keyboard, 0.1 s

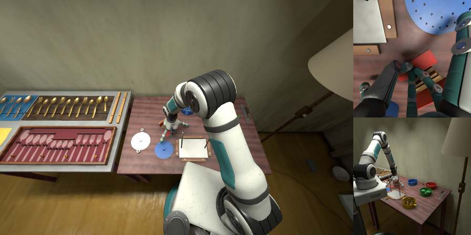R -30 830 427, 0 100 1, -57 -1 82, 6, tips 0 -11 146, 112 -36 129, 7 9 146, -7 9 146, -111 -36 131. Base. Camera 847, 0 84 54, 100 0 0

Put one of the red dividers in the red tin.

> d6 f1 x1
